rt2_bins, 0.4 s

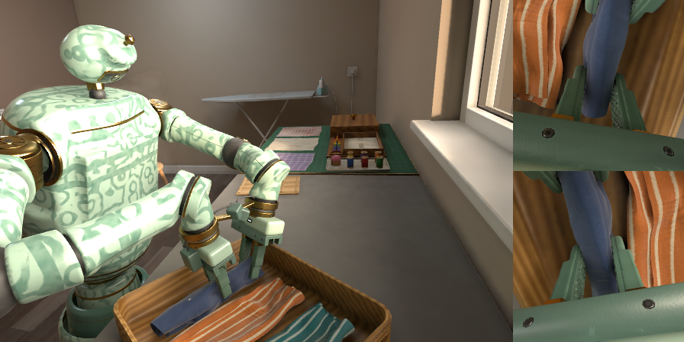R 487 -179 34, 10 14 -99, 85 -53 1, 27. L 525 -116 35, -19 -29 -94, -85 53 0, 26. Base. Camera 753 -664 454, -31 89 -33, 95 30 -8

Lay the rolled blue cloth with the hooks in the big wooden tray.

0 129 127 127 127 125 128 198 129 127 127 127 127 128 201 128 128 128
